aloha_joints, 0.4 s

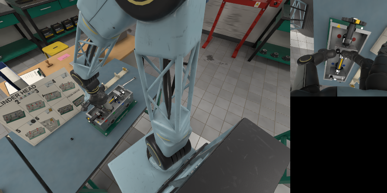R joints 5 7 23 136 -4 38 -6, 454 120 154, 0 0 -100, 89 46 0, 12, tips 0 -18 158, 30 125 157, 0 17 160, -30 124 157. Torso joints 476. Base. Camera -1 158 780, 48 -37 -79, -61 -79 0
[0.094, 0.114, 0.407, 2.376, -0.068, 0.664, -0.109, 0.08, 0.000, -0.018, 0.158, 0.030, 0.125, 0.157, 0.000, 0.017, 0.160, -0.030, 0.124, 0.157, 0.476, 0.000, 0.000, 0.000]

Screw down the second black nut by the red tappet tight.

[0.098, 0.111, 0.408, 2.378, -0.066, 0.666, -0.141, 0.04, 0.000, -0.015, 0.158, 0.030, 0.125, 0.157, 0.000, 0.013, 0.160, -0.030, 0.124, 0.157, 0.476, 0.000, 0.000, 0.000]
